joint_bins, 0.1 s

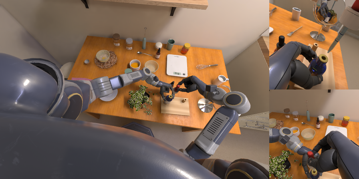R joints -6 2 19 113 45 -89 -4, 407 -103 255, -15 61 -78, 97 24 0, 0, tips 15 36 124, 16 59 125, 6 44 66, -10 42 59, -21 41 53. L joints 10 33 -62 40 110 -56 -40, 410 -98 75, -60 -57 -56, -69 73 0, 37, tips 15 -18 124, 25 -70 125, 6 -71 125, -10 -43 56, -22 -42 50. Torso joints 694. Base. Head 22 66. Camera 89 22 782, 38 15 -91, 38 -93 0

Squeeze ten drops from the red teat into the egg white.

128 128 128 128 128 128 128 0 128 128 128 128 128 128 128 128 128 128 128 128 128 128 128 128 128 128 128 128 128 128 58 128 128 128 128 128 128 128 128 128 128 128 128 128 128 128 128 128 128 128 128 128
